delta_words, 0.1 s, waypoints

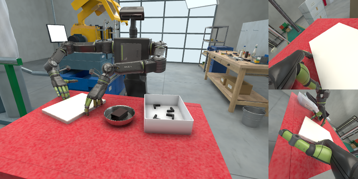R -449 392 867, 8 99 -7, 69 -11 -72, 80, tips 123 19 42, 19 111 122, 2 116 124, -13 115 119, -37 122 87. L -214 383 699, -7 100 3, 43 0 90, 96, tips 13 14 121, 23 -99 126, 6 -106 125, -10 -40 66, -21 -39 60. Camera 399, 1 36 93, 100 -1 0

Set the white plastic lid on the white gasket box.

R right 4 near 1 ccw 1 open 8t500500500i507504498m506513495r500500500l500501500 L left 5 away 5 cw 1 close 9t504499501i503507501m500500500r500500501l500500500
